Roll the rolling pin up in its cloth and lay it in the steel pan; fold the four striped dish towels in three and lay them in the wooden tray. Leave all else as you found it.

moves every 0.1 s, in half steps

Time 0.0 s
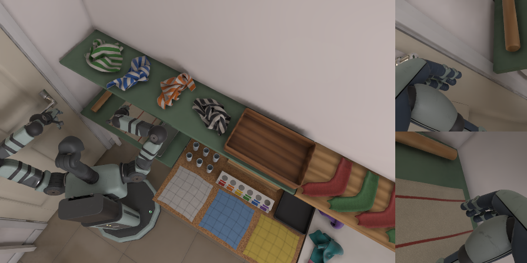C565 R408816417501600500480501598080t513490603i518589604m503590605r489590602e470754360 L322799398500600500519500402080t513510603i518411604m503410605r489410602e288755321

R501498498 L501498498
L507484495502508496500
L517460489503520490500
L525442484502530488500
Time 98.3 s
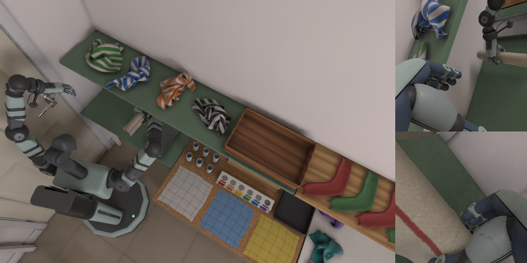C565 R423838433485599508414483549040t514500604i515553606m504552606r489553603e463776351 L353742400496600507414500449080t513510603i518411604m503410605r489410602e304755357

R556496469499502497500
R556496469
R554496468
R555496466496500498500
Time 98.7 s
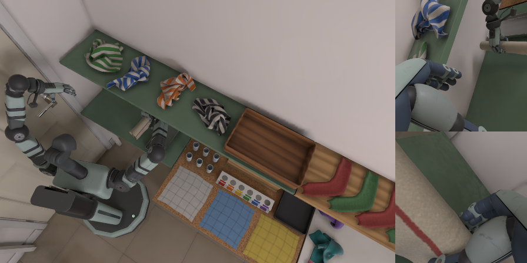C565 R436838426486599508415484550040t514500604i515553606m504552606r489553603e467776343 L353742400496600507414500449080t513510603i518411604m503410605r489410602e304755357

R555496466
R554496468499502497500
R554500468
R554502468
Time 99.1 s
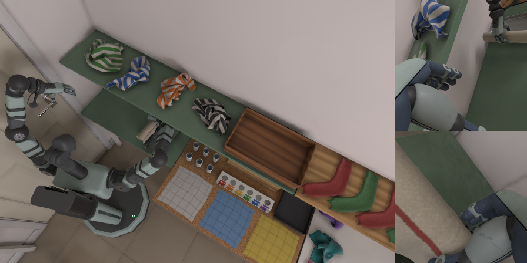C565 R448838419487599507415486551040t514500604i515553606m504552606r489553603e471776336 L353742400496600507414500449080t513510603i518411604m503410605r489410602e304755357

R554508468
R551512468
R547522471
R545532472
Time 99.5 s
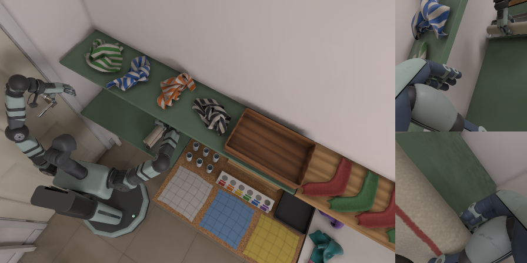C565 R459842413487599507415485551040t514500604i515553606m504552606r489553603e474778331 L353742400496600507414500449080t513510603i518411604m503410605r489410602e304755357

R542538473
R537536474
R523520483499500497500
hold
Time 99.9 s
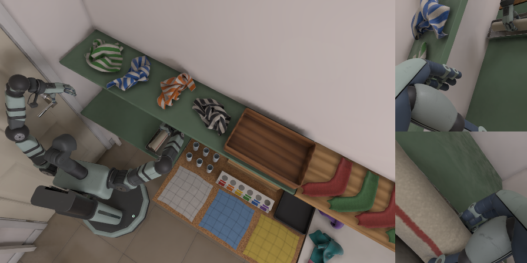C565 R466849409487599507415486551040t514500604i515553606m504552606r489553603e476780330 L353742400496600507414500449080t513510603i518411604m503410605r489410602e304755357

hold
hold
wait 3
R496496498
hold
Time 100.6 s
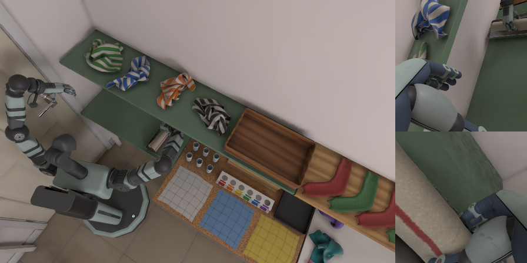C565 R466849409488599506415486550040t514500604i515553606m504552606r489553603e476780330 L353742400496600507414500449080t513510603i518411604m503410605r489410602e304755357

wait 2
R498498499
R499502497
R499504497500498500500
R500506496
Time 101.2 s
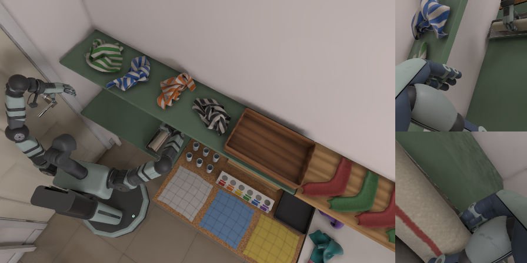C565 R466850409488599506415486550040t514500604i515553606m504552606r489553603e476780330 L353742400496600507414500449080t513510603i518411604m503410605r489410602e304755357

R502504496500498500500
R502504496500498500500
R501504498500496500500
R499504497
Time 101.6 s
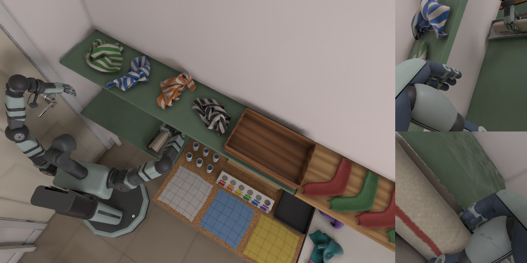C565 R466851408488599506414486549040t514500604i515553606m504552606r489553603e477781331 L353742400496600507414500449080t513510603i518411604m503410605r489410602e304755357

R502504496
R502506496501498498500t500534496
R498496499500500500500
hold
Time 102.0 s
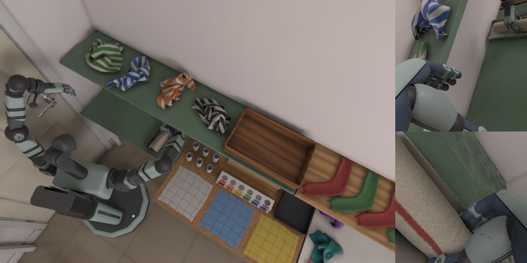C565 R467851408488599506413486547039t515500604i515553606m504552606r489553603e477781331 L353742400496600507414500449080t513510603i518411604m503410605r489410602e304755357

R498498499500500500500
R496498498
hold
hold
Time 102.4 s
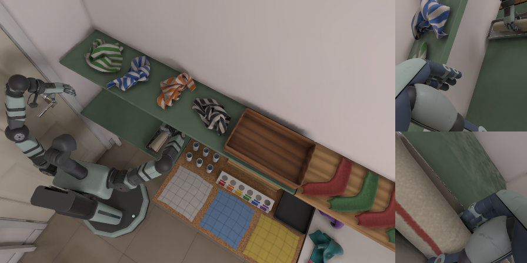C565 R467851408488599506413486547040t515500604i515553606m504552606r489553603e477781331 L353742400496600507414500449080t513510603i518411604m503410605r489410602e304755357

R499498497500496500500t499533496i501480493m500490496r501495498
Rt499526498i502490496m500498498r500502500
R501498498t498512500i503509500m499513500r500512501
Rt497502500i503522499m500518500r500522500
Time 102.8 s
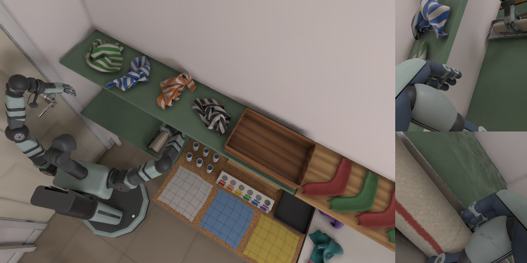C565 R467852408487599506412486546041t515503604i517557606m504557606r489557603e477781332 L353742400496600507414500449080t513510603i518411604m503410605r489410602e304755357

R499498497t498498500i501522499m500522499r500520499
R499498497t498495500i500517498r500514499
R500498496t499497500i500506499m500508499r500506499
Rt500499500m500502500
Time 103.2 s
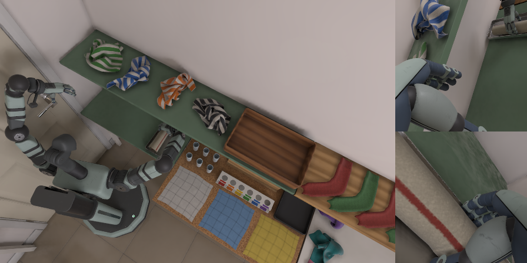C565 R467851408487599506412486546064t512501604i518579605m504578605r489577603e477781332 L353742400496600507414500449080t513510603i518411604m503410605r489410602e304755357

R501498498i500498500
R501498498
Rm500499500
hold
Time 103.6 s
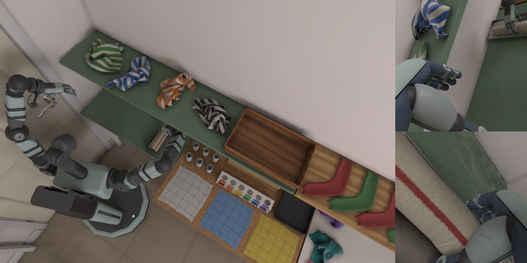C565 R468851408487599506412486546063t513501604i518577605m504578605r489578602e477781331 L353742400496600507414500449080t513510603i518411604m503410605r489410602e304755357

hold
hold
hold
hold
